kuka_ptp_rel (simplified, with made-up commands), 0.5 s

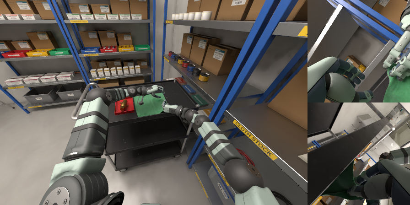R joints 77 -11 103 38 19 -27 156, 625 260 911, 74 66 -15, -67 74 -4, 0, tips 12 33 106, 19 42 106, 5 41 107, -11 38 102. L joints 114 40 1 58 -67 -12 -43, 657 311 946, 53 -48 -70, -50 49 -72, 25, tips 13 -21 104, 17 -58 105, 3 -58 105, -11 -58 102. Torso joints 615. Head 32 39. Camera 128 48 1359, 66 41 -63, 52 -85 0

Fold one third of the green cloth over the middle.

R: PTP_REL {A1 0.04, A2 0.53, A3 -1.23, A4 0.36, A5 0.42, A6 0.40, A7 -0.96}
L: PTP_REL {A1 8.70, A2 -9.33, A3 -9.82, A4 2.35, A5 16.16, A6 1.05, A7 0.32}
